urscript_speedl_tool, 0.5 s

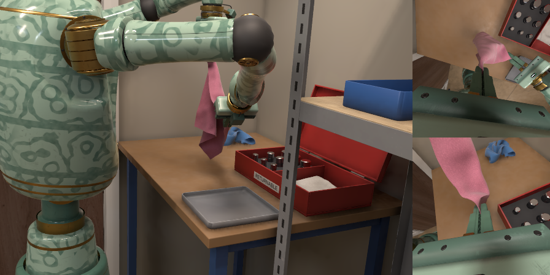R 76 282 1279, -16 61 77, 98 0 21, 2. L 15 106 1376, 0 100 0, 51 0 -86, 2. Base. Camera 449, 1 25 97, 100 -5 0

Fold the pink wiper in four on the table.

speedl(in_tool([-0.007, 0.012, -0.053, 0.05, -0.32, -0.05]), a=5) # right
rq_move(249) # right
speedl(in_tool([0.009, -0.005, 0.018, 0.00, 0.00, 0.58]), a=5) # left
rq_move(255) # left
set_base([0.000, 0.000, 0.000])
